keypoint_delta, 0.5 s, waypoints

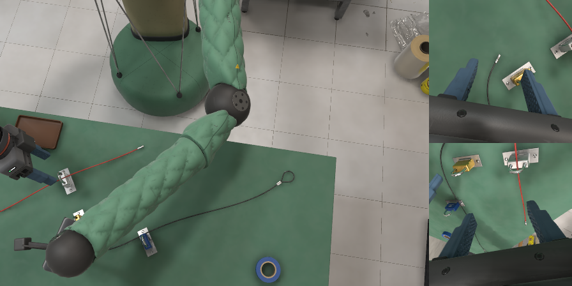R -388 875 209, 40 90 -15, -42 32 85, 70. L -358 935 45, -44 88 15, 33 0 95, 60. Camera 1034, 1 96 30, 100 -1 0

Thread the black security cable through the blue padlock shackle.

R500500500 L512547487489499467513499535
